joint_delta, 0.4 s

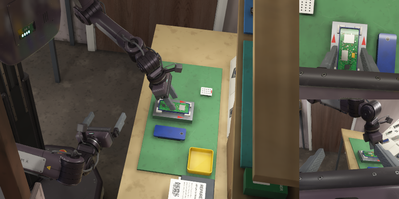R joints 26 28 -43 76 -75 34 162, 382 26 175, -28 96 -7, 90 29 32, 110. L joints -11 24 -8 108 -7 -71 -129, 475 298 71, 43 21 -88, 44 -90 0, 50. Torso joints 886. Base. Camera 1054 -736 1369, -37 56 -74, 82 58 3

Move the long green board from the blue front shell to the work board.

R499500501502500499501500 L504505495492500505506500 B500500500
